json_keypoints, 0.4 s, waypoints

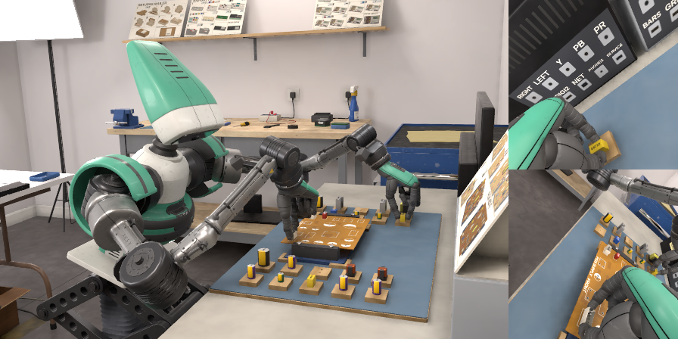R 492 -87 911, 1 1 -100, 2 100 1, 10, tips 16 29 124, 16 63 125, 7 45 63, -10 43 56, -22 42 51. L 701 189 886, 3 0 -100, -100 -1 -3, 3, tips 15 -33 125, 16 -58 126, 6 -44 74, -10 -40 66, -21 -39 60. Base. Camera 834 -1153 1282, -37 91 -20, 93 37 -3
{"right": {"points": [490.9, -88.0, 1031.0, 491.5, -101.7, 910.9, 492.1, -71.9, 911.2], "thumb": [15.7, 29.2, 124.2], "index": [15.6, 63.2, 125.4], "middle": [6.7, 44.7, 63.0], "ring": [-10.0, 43.0, 55.9], "little": [-22.0, 42.2, 50.7]}, "left": {"points": [697.0, 189.5, 1005.5, 689.5, 189.2, 885.2, 712.0, 189.4, 885.9], "thumb": [15.0, -33.5, 124.6], "index": [15.9, -58.1, 126.4], "middle": [6.2, -43.9, 74.5], "ring": [-10.1, -40.4, 65.8], "little": [-21.1, -38.6, 59.6]}, "base": [0.0, 0.0, 0.000]}

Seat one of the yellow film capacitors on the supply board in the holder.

{"right": {"points": [490.4, -88.0, 1029.2, 491.0, -96.7, 909.1, 491.4, -76.7, 909.3], "thumb": [17.3, 41.1, 121.2], "index": [16.8, 52.6, 122.4], "middle": [6.6, 44.2, 63.6], "ring": [-10.1, 43.2, 55.8], "little": [-21.5, 41.8, 51.0]}, "left": {"points": [696.9, 189.5, 1005.5, 690.6, 189.3, 885.3, 710.6, 189.4, 885.9], "thumb": [16.0, -43.9, 120.8], "index": [17.8, -45.7, 121.4], "middle": [6.2, -43.9, 71.5], "ring": [-10.1, -40.4, 62.8], "little": [-20.6, -38.7, 56.9]}}
